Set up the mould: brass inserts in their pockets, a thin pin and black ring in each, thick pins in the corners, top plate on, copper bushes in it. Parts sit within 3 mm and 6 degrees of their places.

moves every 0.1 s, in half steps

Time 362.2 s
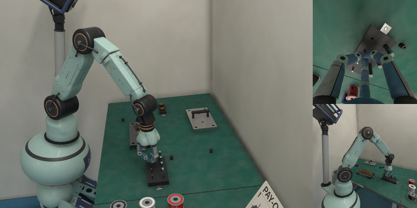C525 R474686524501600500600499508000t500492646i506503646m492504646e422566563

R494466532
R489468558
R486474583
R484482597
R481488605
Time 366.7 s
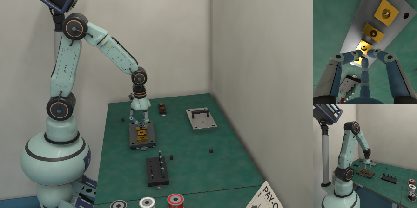C525 R464680590496600498600504508014t500485646i513507646m487507647e405556586

R517500399
R518504397
R517504395498500499500
R516504396499500497500
R518504397
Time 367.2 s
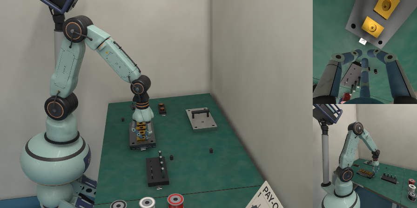C525 R468681560498600500600502508015t500484647i513507646m487507647e409557580

R519504395
R516504396498500499500
R516504396499500497500
R519504395
R518506397
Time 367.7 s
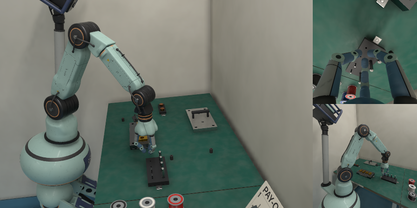C525 R472682531499600500600501508015t500484647i513507646m487507647e417562569

R516508401499500497500
R512512416
R510516433
R508524460
R503530486
